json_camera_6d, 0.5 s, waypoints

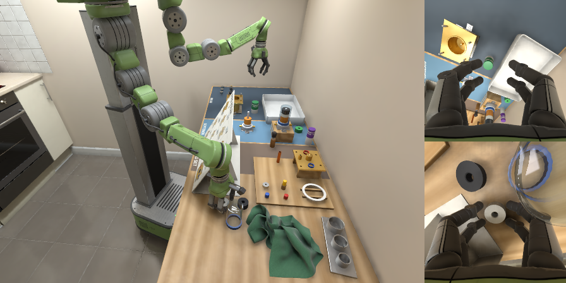R 42 225 819, 11 73 67, -53 61 -59, 39, tips 18 -28 147, 18 27 147, -18 27 147, -18 -27 147. L 275 -416 1326, 2 81 59, 94 -21 26, 45, tips 18 31 146, 18 -30 146, -18 -31 147, -18 32 146. Base. Camera 683, -2 -81 -59
{"right": {"position": [0.042, 0.225, 0.819], "rotation": [0.844, 0.287, -0.454, -0.525, 0.615, -0.589], "gripper": 0.039, "thumb": [0.018, -0.028, 0.147], "index": [0.018, 0.027, 0.147], "middle": [-0.018, 0.027, 0.147], "ring": [-0.018, -0.027, 0.147]}, "left": {"position": [0.275, -0.416, 1.326], "rotation": [-0.329, -0.548, 0.769, 0.944, -0.206, 0.257], "gripper": 0.045, "thumb": [0.018, 0.031, 0.146], "index": [0.018, -0.030, 0.146], "middle": [-0.018, -0.031, 0.147], "ring": [-0.018, 0.032, 0.146]}, "base": [0.000, 0.000, 0.000]}

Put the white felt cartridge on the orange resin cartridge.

{"right": {"position": [0.043, 0.226, 0.820], "rotation": [0.844, 0.284, -0.455, -0.524, 0.615, -0.589], "gripper": 0.031, "thumb": [0.018, -0.022, 0.147], "index": [0.018, 0.023, 0.147], "middle": [-0.018, 0.023, 0.147], "ring": [-0.018, -0.023, 0.147]}, "left": {"position": [0.275, -0.416, 1.326], "rotation": [-0.329, -0.548, 0.769, 0.944, -0.207, 0.256], "gripper": 0.046, "thumb": [0.018, 0.031, 0.146], "index": [0.018, -0.031, 0.146], "middle": [-0.018, -0.031, 0.147], "ring": [-0.018, 0.031, 0.146]}, "base": [0.000, 0.000, 0.000]}
